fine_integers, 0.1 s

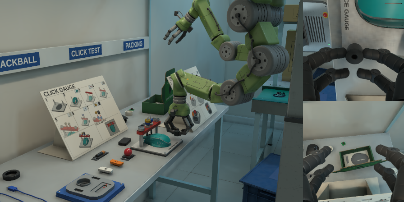R 604 -352 428, 67 -6 -74, -9 -100 0, 74, tips 18 -45 146, 18 45 147, -18 45 147, -18 -45 147. L 382 55 36, 0 0 -100, 100 0 0, 21, tips 19 20 131, 18 -17 131, -18 -14 130, -18 13 130. Base. Camera -142 1380 562, 43 -86 -25, -89 -45 1
60394,-35224,42784,29032,-1247,11127,7416,1842,-4489,14641,1842,4527,14671,-1842,4540,14660,-1842,-4518,14677,38234,5491,3634,-22209,-22151,14,2130,1856,1985,13100,1842,-1745,13150,-1842,-1386,12968,-1842,1332,12994,0,0,0

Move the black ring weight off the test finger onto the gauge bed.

60314,-35240,42817,29031,-1253,11140,7464,1842,-4481,14641,1842,4503,14671,-1842,4464,14687,-1842,-4516,14672,38160,5526,3345,-22233,-22175,1,647,1856,1818,13016,1842,-1363,13013,-1842,-1489,12969,-1842,1434,12994,0,-5,-2
